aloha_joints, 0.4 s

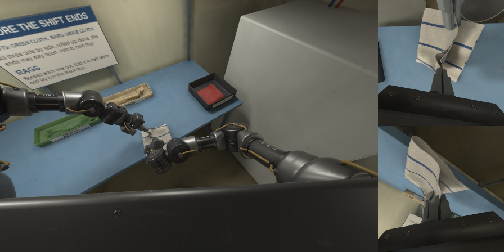R joints 48 -4 -97 101 -18 -82 -130, 399 176 64, 63 37 -68, -77 36 -52, 3. L joints 88 45 -122 108 -33 -6 -12, 496 221 65, 15 -41 -90, -32 84 -43, 2. Torso joints 837. Base. Head -3 57. Camera 120 -3 670, 54 -3 -84, -5 -100 0
[1.541, 0.781, -2.137, 1.884, -0.568, -0.103, -0.217, 0.02, 0.840, -0.078, -1.700, 1.757, -0.322, -1.434, -2.265, 0.02, 0.837, 0.000, 0.000, 0.000, -0.051, 1.001]

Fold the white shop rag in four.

[1.501, 0.836, -2.125, 1.856, -0.532, -0.051, -0.342, 0.01, 0.869, -0.168, -1.785, 1.661, -0.317, -1.459, -2.257, 0.00, 0.839, 0.000, 0.000, 0.000, -0.052, 1.001]
